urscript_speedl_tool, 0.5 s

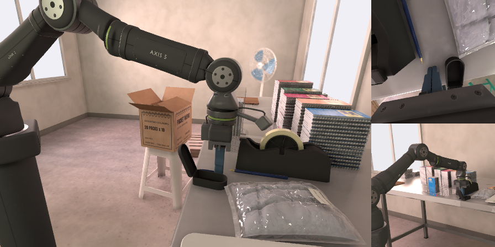R 82 260 455, 0 100 0, -22 0 -98, 0. Camera 275, 0 30 95, 100 0 0

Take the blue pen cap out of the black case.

speedl(in_tool([0.000, -0.001, 0.001, 0.00, 0.00, 0.00]), a=5)
rq_move(218)
